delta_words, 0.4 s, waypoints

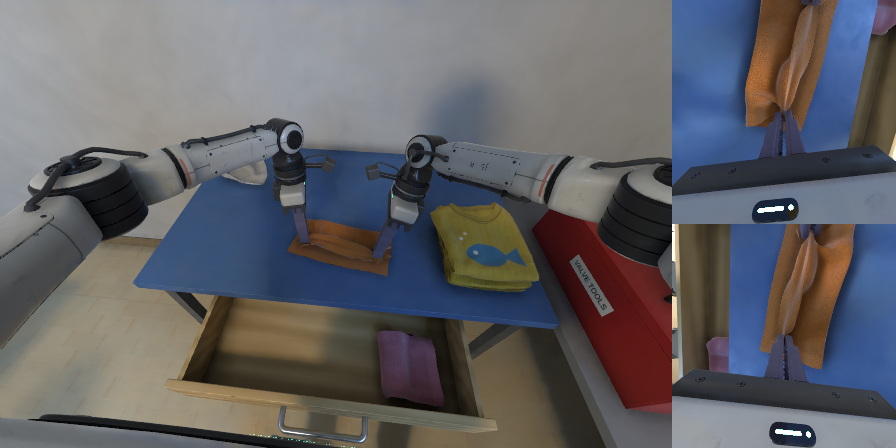R 103 514 363, -25 95 -19, 18 24 95, 3. L -82 515 413, 8 98 -16, 10 -17 -98, 6. Base. Head 6 49. Camera 1320, 0 75 66, 100 0 0

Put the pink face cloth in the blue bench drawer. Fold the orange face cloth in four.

R right 3 down 3 near 7 tipaway 7 tipright 2 open 15 L left 7 down 3 near 4 tipaway 5 cw 3 tipleft 1 open 14 E499500
